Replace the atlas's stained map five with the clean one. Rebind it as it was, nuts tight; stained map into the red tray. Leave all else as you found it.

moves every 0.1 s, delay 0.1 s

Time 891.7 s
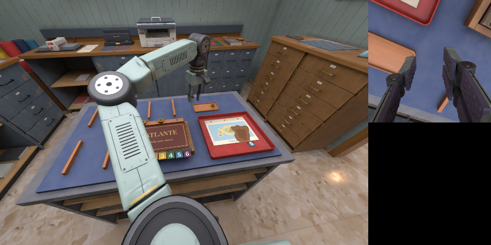C545 R515592384500600499419499442036e454545316

R545501533501470500500
R544505532501470500500
R543511532501470500500
R536518527501470500500
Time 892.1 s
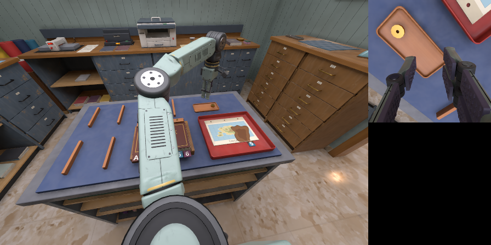C545 R534593397500600499450499413036e477547326

R527524520501470500500
R517528513501471500500
R511532509501470500500
R506532506501474500500
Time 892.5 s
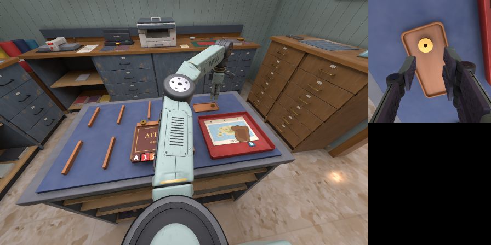C545 R544603405500600499490500401036e494553330

R503528503501480500500
R501518501500489500500
R500508500
R500502500500499500500
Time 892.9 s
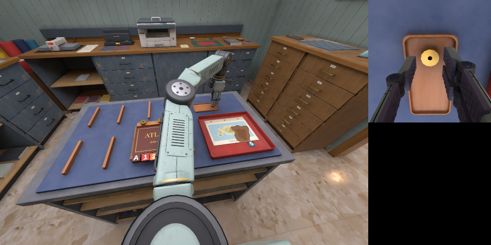C545 R546612406500600500514500401036e495558331

hold
hold
R500506500
R500512500
R500514500
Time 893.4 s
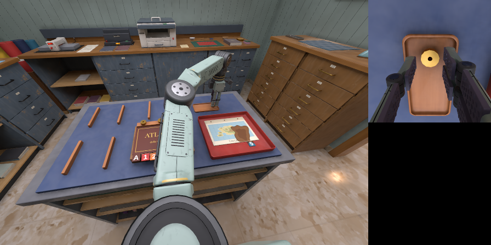C545 R546613406500600500515500401036e494558332

R500511500
R500506500
hold
hold
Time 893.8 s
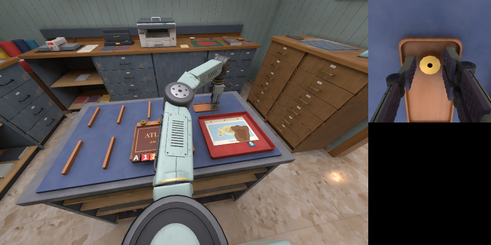C545 R546618406500600500515500401036e494560332

R500500500500500500479
hold
hold
hold
